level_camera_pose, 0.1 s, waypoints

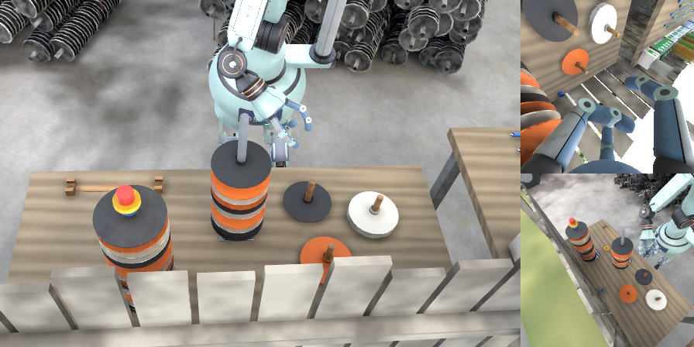R 164 1028 884, 69 61 -40, 52 -79 -31, 53, tips 0 28 102, 33 18 147, -33 19 147. Base. Camera 1335, 6 80 59, 100 -7 0
R541757471569561460552421469053t500500500i500500500m500500500 B500500500

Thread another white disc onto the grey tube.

R552764468568561459552421468053t500500499i501499501m499500500
